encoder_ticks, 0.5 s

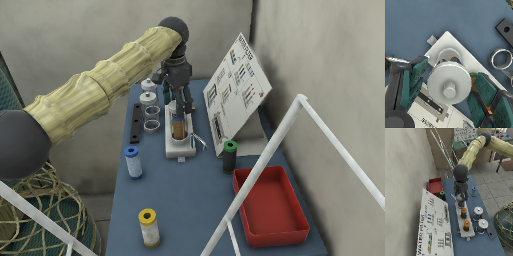R joints 113 21 83 91 -69 -90 -148, 735 63 181, 0 0 -100, -61 80 0, 70. Torso joints 439. Camera 870 -713 721, -9 77 -63, 100 10 -3
3330,2287,2989,3087,1264,1020,363,70,439

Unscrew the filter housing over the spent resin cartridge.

3386,2277,2910,3090,1317,1078,1013,70,441
